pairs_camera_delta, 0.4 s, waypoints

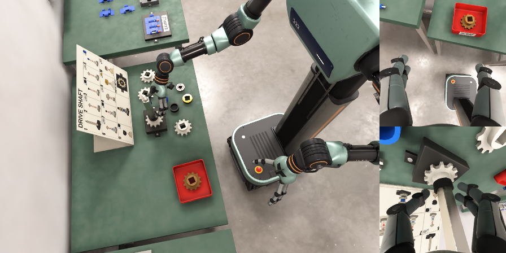R -164 -74 1204, -26 79 55, 69 55 -46, 51, tips 0 -34 145, 12 36 147, -12 32 146. L 265 195 933, -41 50 76, -32 -86 39, 126, tips 0 75 145, 12 -74 147, -12 -74 147. Base. Camera 1155, -7 -39 -92

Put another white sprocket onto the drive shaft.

R: position x=+18 y=-63 z=+14 rotation rx=+0.3 ry=+1.3 rz=+3.0 grip=+3 thumb thumb_x=+0 thumb_y=-1 thumb_z=+0 index index_x=+0 index_y=-1 index_z=+0 middle middle_x=+0 middle_y=+3 middle_z=+0 | L: position x=+0 y=+0 z=+0 | base forward=+0 left=+0 turn_left=+0.0
